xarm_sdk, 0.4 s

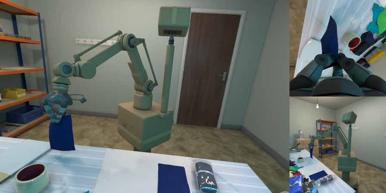R 668 170 940, 25 25 -93, 66 66 36, 0, tips 0 -12 118, 7 4 118, -8 4 119. Camera 756 846 1218, -64 -73 -26, -76 64 7
arm.set_servo_cartesian([668.5, 170.2, 939.5, 159.0, 0.1, 135.2])
arm.set_gripper_position(0)
arm.move_thumb(0.0, -11.7, 118.0)
arm.move_index(7.0, 4.0, 118.2)
arm.move_middle(-7.6, 4.4, 118.6)

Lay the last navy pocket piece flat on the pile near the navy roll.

arm.set_servo_cartesian([663.0, 184.0, 939.4, 159.0, 0.1, 135.2])
arm.set_gripper_position(66)
arm.move_thumb(0.0, 5.5, 104.1)
arm.move_index(-14.9, -8.3, 94.0)
arm.move_middle(15.4, -8.6, 93.1)
